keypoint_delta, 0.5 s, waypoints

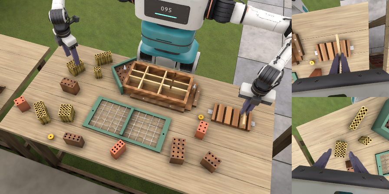R -373 925 860, 0 100 0, 69 0 -73, 74. L 451 939 551, 0 100 -1, 94 0 -33, 7. Base. Camera 1029, 0 83 56, 100 -1 0

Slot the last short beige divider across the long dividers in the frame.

R500500500500499499500499500 L454427526489500497512500507 B500500500
